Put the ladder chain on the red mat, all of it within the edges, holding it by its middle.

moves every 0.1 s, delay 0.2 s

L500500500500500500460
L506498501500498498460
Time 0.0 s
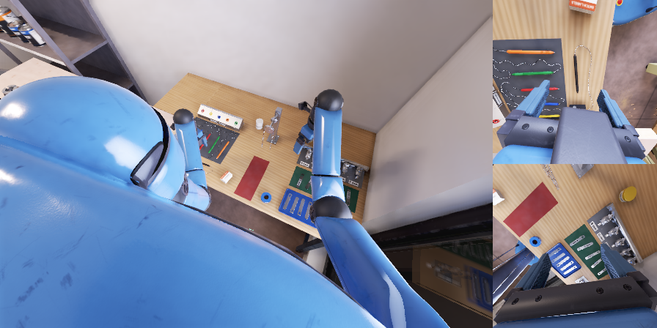C560 R560652363500600506579496561094e555621284 L438690379500600501439501420094e457649303

L515494504501494494460
L527489509502491491460
L541484514502490489460
L549482515501489488465
L551482515500489488500
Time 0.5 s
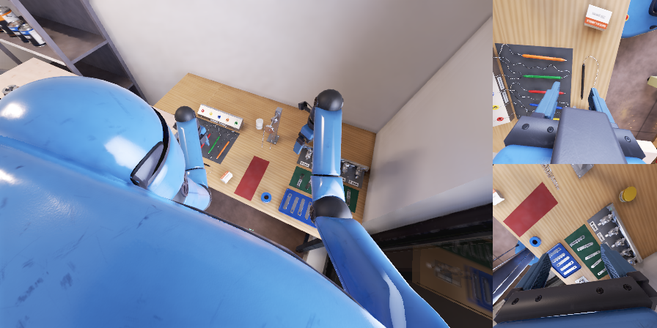C560 R560652363500600506579496561094e555621285 L453685384514599504452510413035e458648306

L552482515498490487500
L552482515497490486500
L552483514496490487500
L553484513495491487500
L554486511493491487500
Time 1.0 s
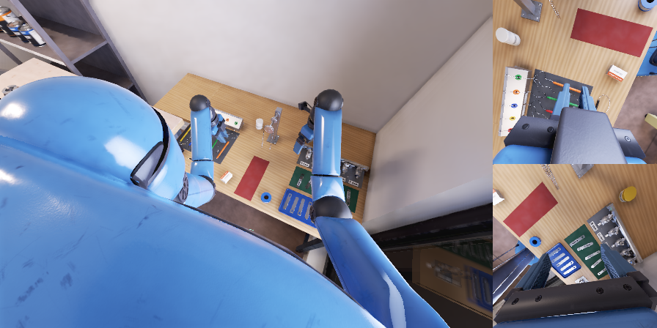C560 R560653363500600506579496561094e555621285 L478676392533594505471515405022e462646313

L554488510493491488500
L551491508492492488500
L547495506492492488500
L537497504493492489500
L524500501494493492500
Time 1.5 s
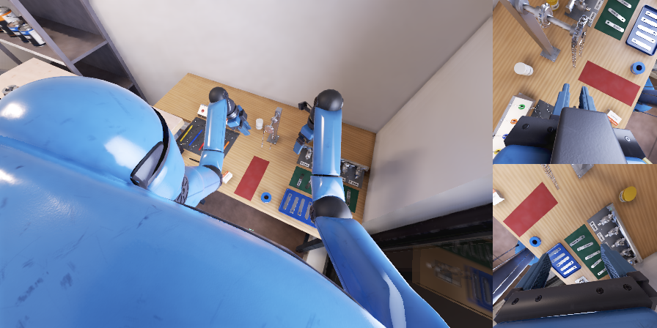C560 R560653363500600506579496561094e555621284 L506671397553585499489505401022e467642321

L512500500496496495500
L504500500
hold
hold
L505502499
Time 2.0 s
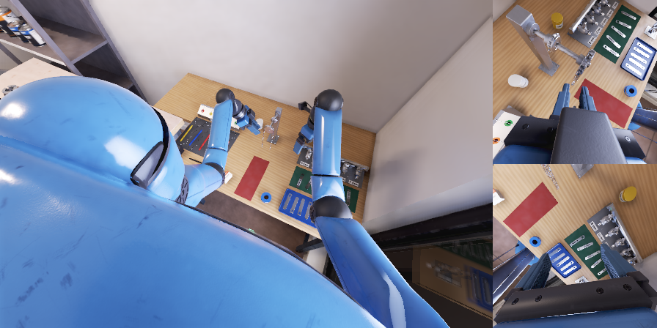C560 R560653363500600506579496561094e555621285 L513671397560580497496500400022e469642322

L510504499
L511504499
L510503500
L507501500
L504500500
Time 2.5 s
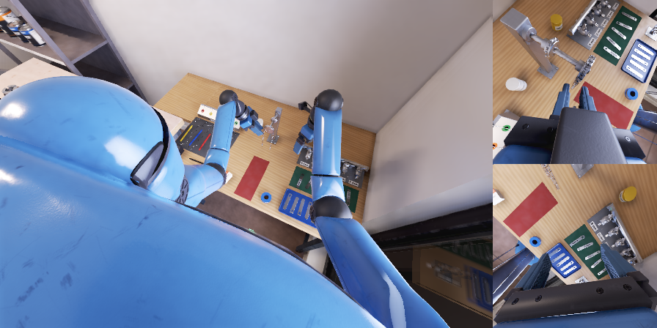C560 R560653363500600506579496561094e555621285 L518672397560580497496500400022e470642321

hold
L501500500
L501499499500500500478
L500499499
hold
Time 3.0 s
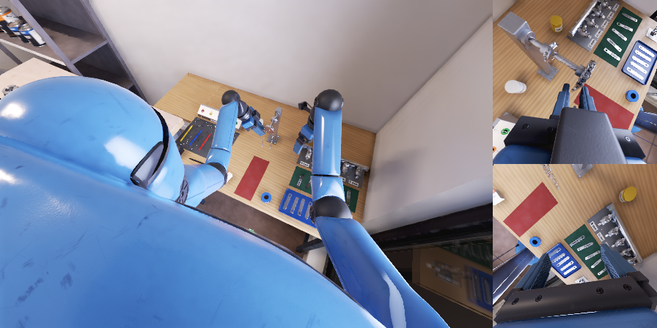C560 R560653363500600506579496561094e555621285 L519672397560580497496500400022e471642321

hold
L500500500
hold
hold
hold
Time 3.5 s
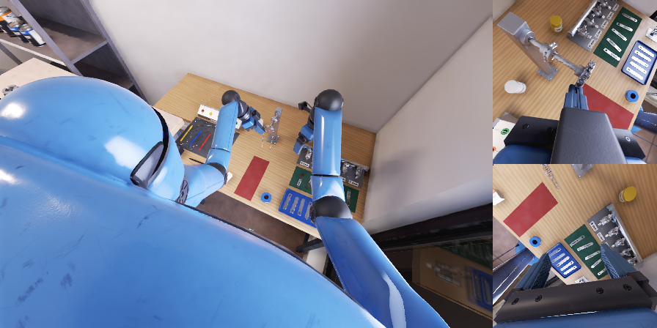C560 R560653363500600506579496561094e555621285 L519673397560580497496500400001e471642321

L496498501
L492496502
L490490502500498499500
L489483501500496498500
L491476498500494497500
R500499499 L496471496500491496500
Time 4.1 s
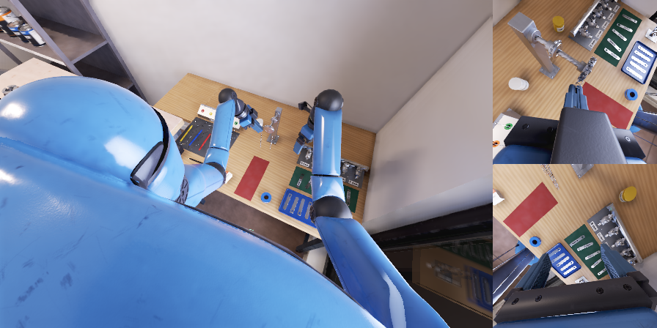C560 R560653363500600506579496561094e555621284 L515668398561579499499500400001e469642321

L502469493500489495500
L508470489500488495500
L513474487501487495500
L516479487501488495500
L517485487501488496500
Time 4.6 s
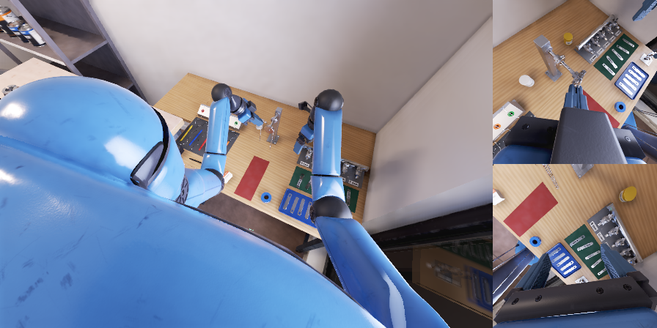C560 R560652363500600506579496561094e555621284 L517653394566574514520500402001e468645315

L515491487500488498500
L510498486500490500500
L505505485500491501500
L498513484499491502500
L492519483498492503500
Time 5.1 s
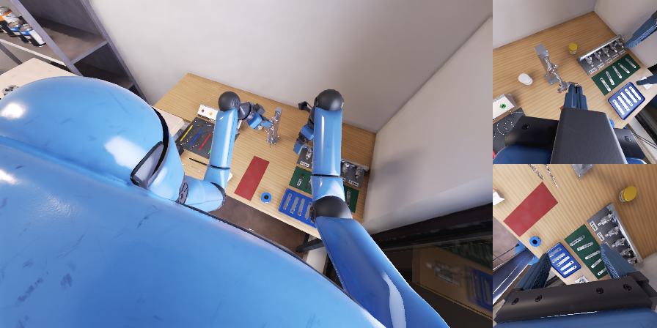C560 R560652363500600506579496561094e555621284 L523649386563572528540500408001e469649303

L487524482498494504500
L484528481497495505500
L483529482497496504500
L483526484498497504500
L487520489499497503500
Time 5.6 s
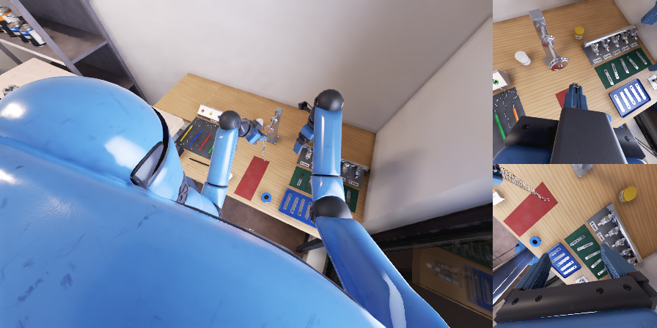C560 R560652363500600506579496561094e555621285 L516663376555578532551499414001e466652288

L491513493499498502500
L495507496
hold
hold
hold
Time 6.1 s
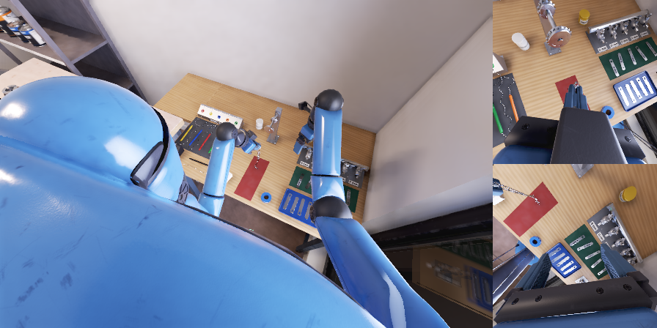C560 R560652363500600506579496561094e555621285 L512669373551580532553500415001e464653282

hold
hold
hold
hold
L498505496500498500500
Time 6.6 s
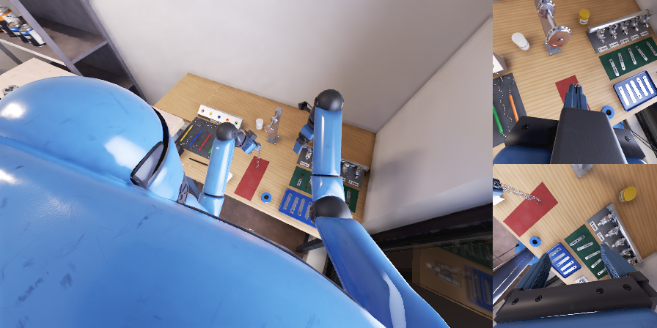C560 R560652363500600506579496561094e555621285 L512669373551580532553500415001e464653282

L496512492500496501500
L494521485499494502500
L492528479498491502500
L490534475498490502500
L488536474499489502500
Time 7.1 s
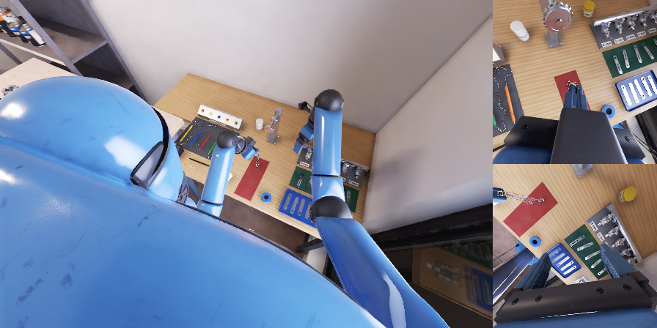C560 R560652363500600506579496561094e555621284 L510678367546582535561500421001e461653272

L488536475499489502500
L489537475498489502500
L489537475497489502500
L489536475497489502500
L490534476498490502500
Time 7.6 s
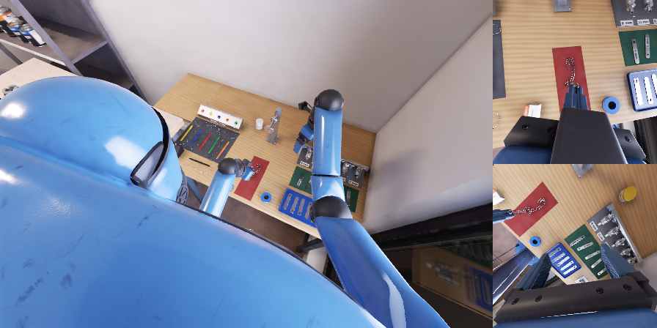C560 R560652363500600506579496561094e555621285 L504699353535585540576500435001e454649255

L491531478498491502500
L492526482498492501500
L494520486499494501500
L496514490499496501500
L498508494499497500500
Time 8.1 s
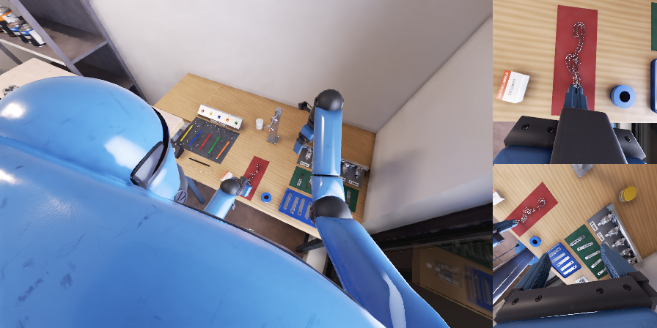C560 R560652363500600506579496561094e555621285 L499715342525587542586500448001e447646248

L498504497
hold
hold
hold
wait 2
L500499500500500500525
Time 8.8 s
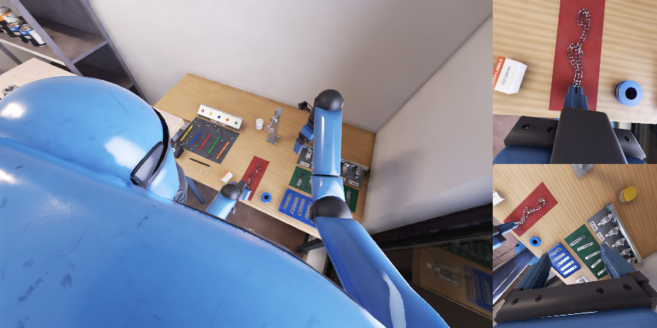C560 R560652363500600506579496561094e555621285 L498717340524587542587500451001e446646248

hold
hold
hold
hold
hold
L500497498
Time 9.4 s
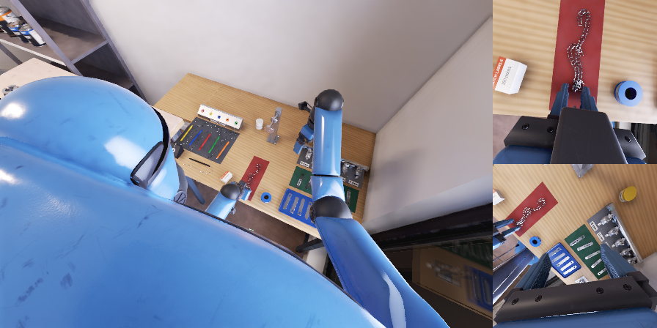C560 R560652363500600506579496561094e555621285 L498717340524587542587500451026e446646248

L498491496
L496480493500500501540
L495468491500500500540
L495462490500500500540
L495460491500500500540
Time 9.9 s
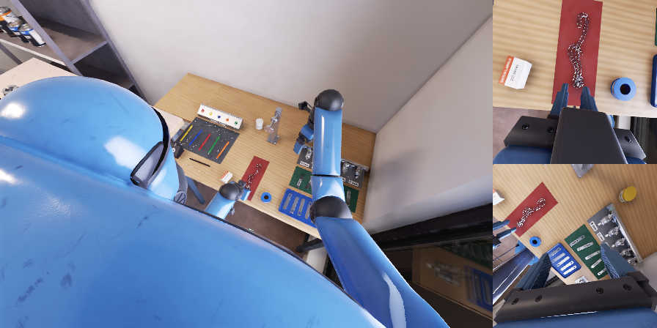C560 R560652363500600506579496561094e555621284 L497708338524587542587500451026e444644244

L496462494500500500540
L497465496500500500540
L499473497500500500540
L500482499500500500528
L500490500
